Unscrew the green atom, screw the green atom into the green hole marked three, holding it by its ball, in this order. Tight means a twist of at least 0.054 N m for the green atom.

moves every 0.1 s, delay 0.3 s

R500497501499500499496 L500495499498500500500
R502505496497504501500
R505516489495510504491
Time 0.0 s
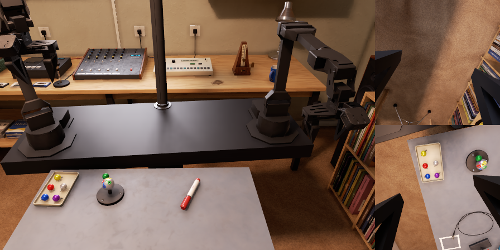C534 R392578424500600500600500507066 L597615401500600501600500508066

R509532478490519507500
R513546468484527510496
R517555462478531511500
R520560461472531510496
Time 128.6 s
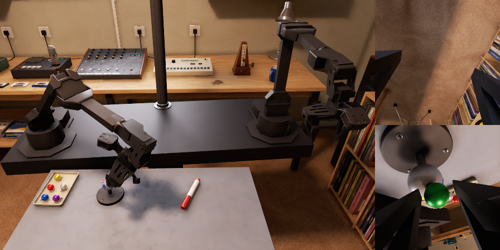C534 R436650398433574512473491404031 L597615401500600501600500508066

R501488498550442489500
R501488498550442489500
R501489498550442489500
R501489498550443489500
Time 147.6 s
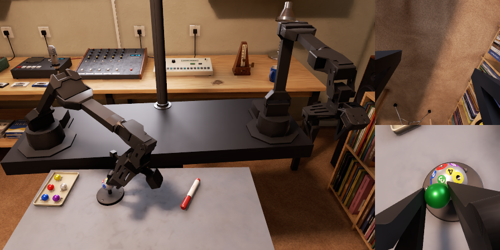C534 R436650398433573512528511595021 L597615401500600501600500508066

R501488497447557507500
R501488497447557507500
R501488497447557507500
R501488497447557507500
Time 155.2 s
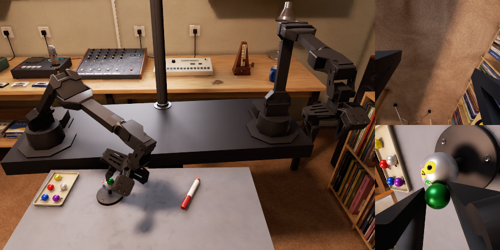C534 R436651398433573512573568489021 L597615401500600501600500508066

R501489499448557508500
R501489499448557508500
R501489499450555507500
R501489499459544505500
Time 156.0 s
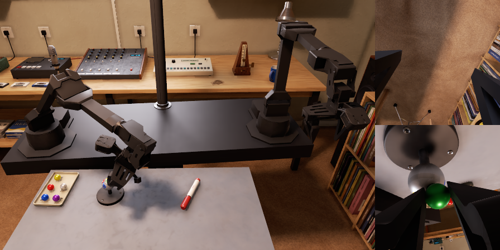C534 R436651399433573512479498402021 L597615401500600501600500508066

R501489499500498498500
R501489499514482495500
R501489499531464492500
R501489498543450490500
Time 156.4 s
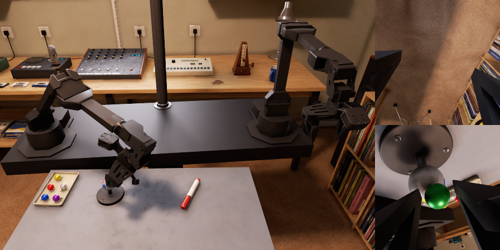C534 R436651399433573513469488406031 L597615401500600501600500508066

R501489498549444489500
R501489498550442489500
R501489498550442489500
R501489498550442489500
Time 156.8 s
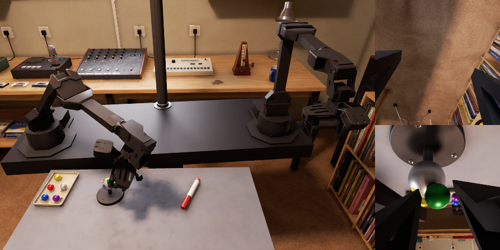C534 R436651399433573512507523403031 L597615401500600501600500508066

R501489498551442489500
R501489498551442489500
R501489499551442489500
R501489499551442488500
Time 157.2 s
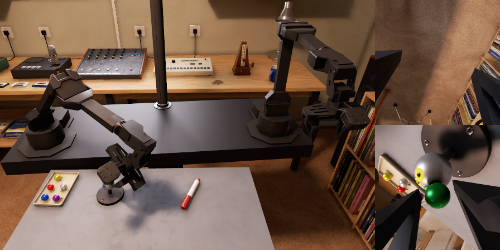C534 R436650398433573512562564455031 L597615401500600501600500508066

R502489499551442488500
R502489499551442488500
R502489498550442488500
R502489498550442488500
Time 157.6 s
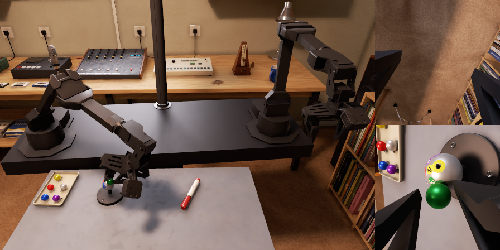C534 R436650398433573512573561531031 L597615401500600501600500508066

R502489498551442488500
R502489498551442488500
R501490499551442488500
R501490499550442488500
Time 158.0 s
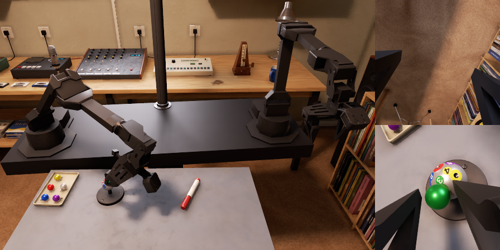C534 R436650399433573513527508596031 L597615401500600501600500508066

R502489499550442488500
R502489499551442488500
R502489499551441488500
R501489499551441488500
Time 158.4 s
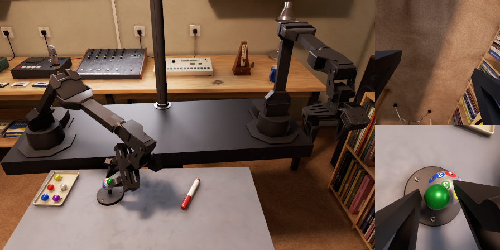C534 R436651399433573513463452580031 L597615401500600501600500508066

R501489499551441488500
R502489499551442488500
R502489498548445489500
R502489498534460491500
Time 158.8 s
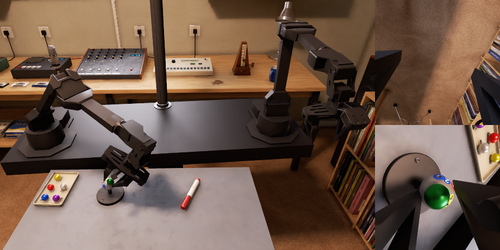C534 R436651399433573513427432504031 L597615401500600501600500508066

hold
R502489498506492497500
hold
R502489498499499498500
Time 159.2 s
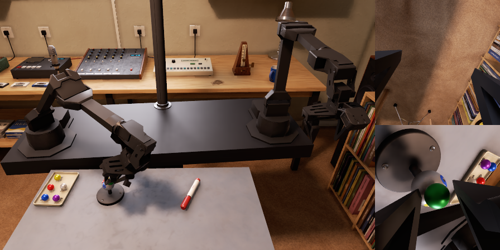C534 R436651399433573513439456434031 L597615401500600501600500508066

R502490498
R502490498
R502490498498500498495
hold
R502490498498500498495
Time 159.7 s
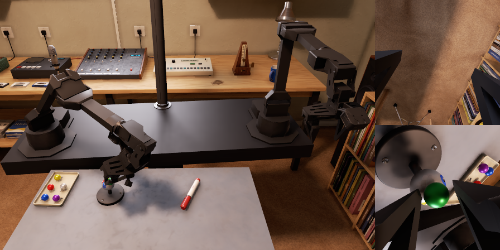C534 R436650399433573513441458431031 L597615401500600501600500508066

hold
R502490498498500498495
hold
R502490498496503498495
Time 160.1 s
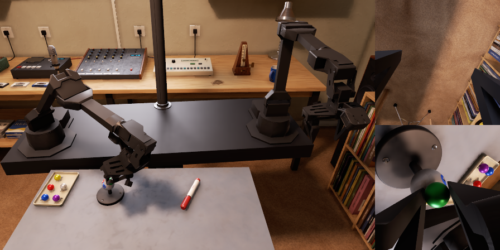C534 R436650399433573513441458431022 L597615401500600501600500508066

R502489498482518501504
R501488497466535504500
R501488497454549506500
R501488497449555507500
R501488497447557507500
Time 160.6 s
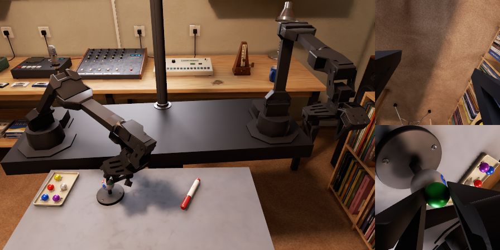C534 R436650399433573513439455435021 L597615401500600501600500508066

R501488496446558508500
R501488496446558508500
R500487496446558508500
R500487496447558508500
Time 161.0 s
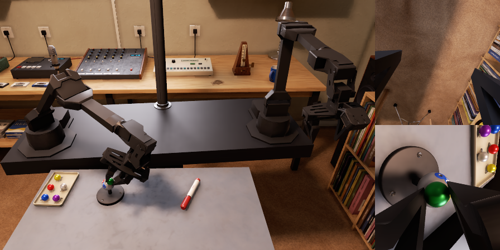C534 R436650399433573513427432505021 L597615401500600501600500508066

R500486496447558508500
R500486497447558508500
R500486497447558508500
R500486497447558508500
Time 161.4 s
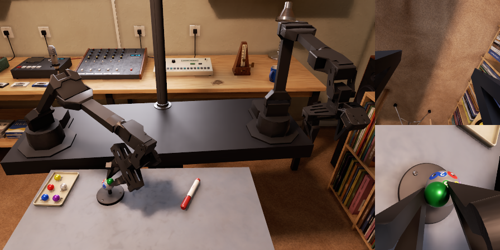C534 R436651399433573513456447573021 L597615401500600501600500508066

R500486498447558508500
R500486498447558508500
R500486498447557508500
R501486498447557508500
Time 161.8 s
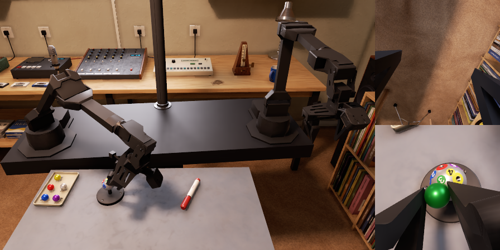C534 R436651399433574513525507596021 L597615401500600501600500508066

R501487498447558508500
R501487498447558508500
R501487498447558508500
R501487498446558508500
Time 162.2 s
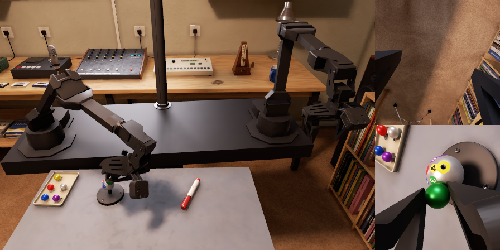C534 R436651398433573513570556544021 L597615401500600501600500508066

R501487498446558508500
R501487498447558508500
R501487498447557508500
R501487498447558508500
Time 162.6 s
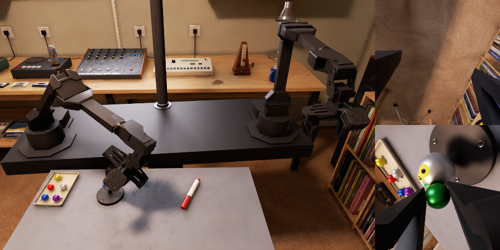C534 R436651399433573513564566460021 L597615401500600501600500508066

R501487498448556508500
R501487498458545506500
R501487498470532503510
R501487498482518501500
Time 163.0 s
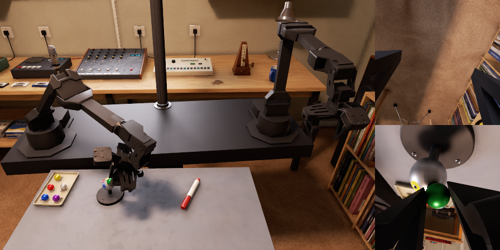C534 R436651399433573513513528405021 L597615401500600501600500508066

hold
hold
R501488498500498498500
R501488498514482495500
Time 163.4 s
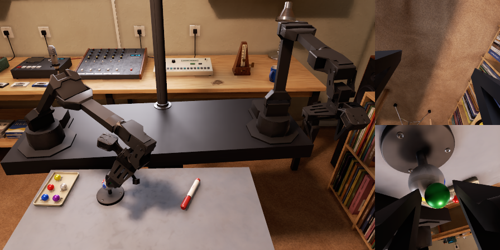C534 R436650399433573513471490405031 L597615401500600501600500508066

R502488498530464492500
R502488499543450490500
R502487499549444489500
R501487499550442488500
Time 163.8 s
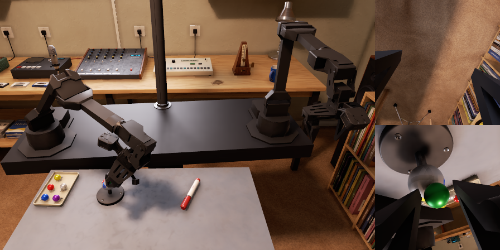C534 R436650399433573513473492404031 L597615401500600501600500508066

R501487499551442488500
R501488498551442488500
R501487498550442488500
R501488498550442488500
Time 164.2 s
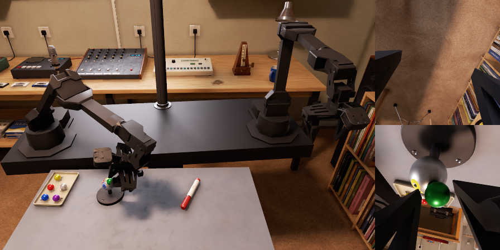C534 R436650399433573513531543415031 L597615401500600501600500508066

R501488498550442488500
R501488498551442488500
R501488498551442488500
R501488498551442488500
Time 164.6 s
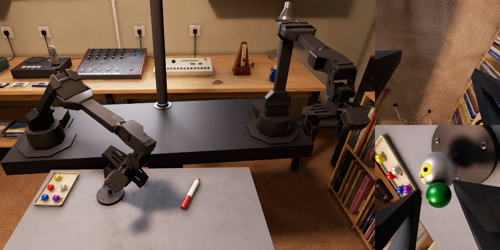C534 R436650399433573513572568487031 L597615401500600501600500508066

R502488498550442488500
R502488498550442488500
R502488498551442488500
R502488498551442488500
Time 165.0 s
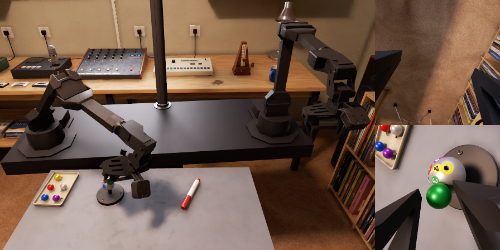C534 R436650399433573513559543568031 L597615401500600501600500508066

R501488498551442488500
R501488498550442488500
R502488498550442488500
R502488498551442488500
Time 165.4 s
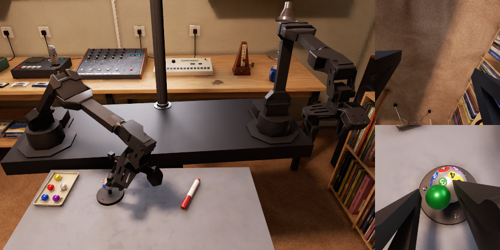C534 R436650399433573513502485599031 L597615401500600501600500508066

R502488498551442488500
R502488498551442488500
R502488498550442488500
R502488498550442488500
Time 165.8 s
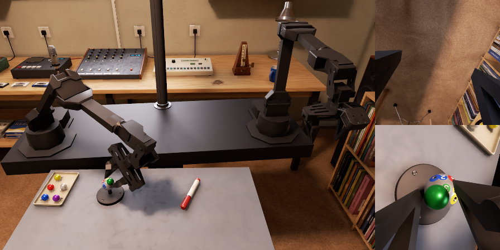C534 R436650399433573513444439556031 L597615401500600501600500508066

R502488498548445489500
R502488498534460491500
R502488498518478494500
hold
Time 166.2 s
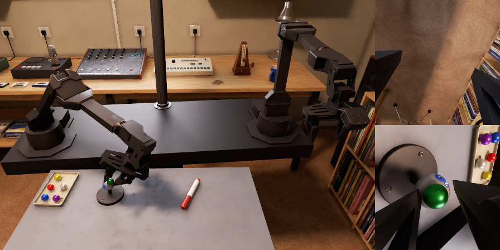C534 R436650399433573513426435482031 L597615401500600501600500508066

hold
R502488498499499497495
hold
R502488498499500498495
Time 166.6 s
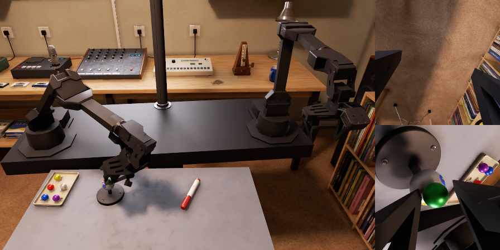C534 R436650399433573513441458431031 L597615401500600501600500508066

hold
R501487497498500498495
hold
R501488497495503498495
